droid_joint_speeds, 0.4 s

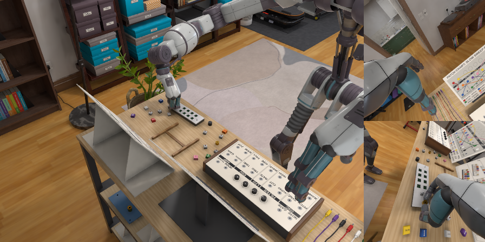R joints 50 54 -44 90 84 -75 -62, 635 -360 23, -3 -19 -98, 13 97 -19, 5, tips 23 39 133, 27 73 136, 9 54 93. L joints 99 64 -60 88 73 -80 20, 771 488 483, 0 0 -100, -100 0 0, 119, tips 22 14 152, 30 -130 154, 6 -130 154. Torso joints 534. Base. Camera 1186 668 936, -38 -65 -66, -86 52 -1

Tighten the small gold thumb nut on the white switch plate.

[-0.16, 0.10, 0.10, 0.19, -0.28, 0.33, 0.99, 1.00, 0.003, 0.014, -0.004, 0.002, -0.010, -0.007, 0.000, -0.003, -0.010, 0.00, 0.00, 0.00, 0.00, 0.00, 0.00, 0.00, 0.00, 0.000, 0.000, 0.000, 0.000, 0.000, 0.000, 0.000, 0.000, 0.000, 0.000, 0.000, 0.000, 0.000]
